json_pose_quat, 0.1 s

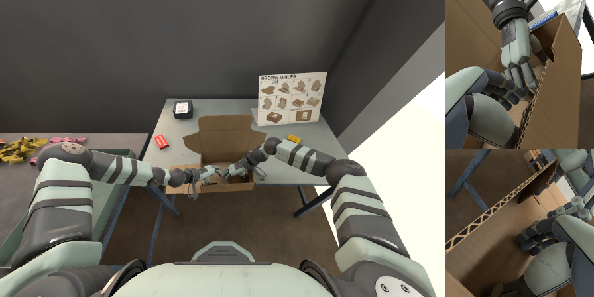R 462 -57 794, 1 1 -100, -10 99 1, 62, tips 14 0 104, 18 75 105, 4 74 105, -11 77 102. L 436 33 829, 1 -39 -92, -65 69 -30, 47, tips 12 -11 104, 17 -70 105, 3 -70 105, -11 -70 102. Base. Head 0 52. Camera 125 1 1465, 62 0 -79, 0 -100 0
{"right": {"position": [0.462, -0.057, 0.794], "rotation": [0.003, -0.050, 0.999, 0.004], "gripper": 0.062, "thumb": [0.014, 0.000, 0.104], "index": [0.018, 0.075, 0.105], "middle": [0.004, 0.074, 0.105], "ring": [-0.011, 0.077, 0.102]}, "left": {"position": [0.436, 0.033, 0.829], "rotation": [0.066, 0.343, -0.918, 0.188], "gripper": 0.047, "thumb": [0.012, -0.011, 0.104], "index": [0.017, -0.070, 0.105], "middle": [0.003, -0.070, 0.105], "ring": [-0.011, -0.070, 0.102]}, "base": [0.000, 0.000, 0.000], "head": [0.001, 0.908]}

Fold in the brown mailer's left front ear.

{"right": {"position": [0.460, -0.061, 0.778], "rotation": [-0.003, -0.048, 0.999, 0.000], "gripper": 0.060, "thumb": [0.013, 0.003, 0.105], "index": [0.018, 0.076, 0.105], "middle": [0.003, 0.076, 0.105]}, "left": {"position": [0.440, 0.034, 0.829], "rotation": [0.067, 0.344, -0.918, 0.188], "gripper": 0.048, "thumb": [0.013, -0.010, 0.104]}}
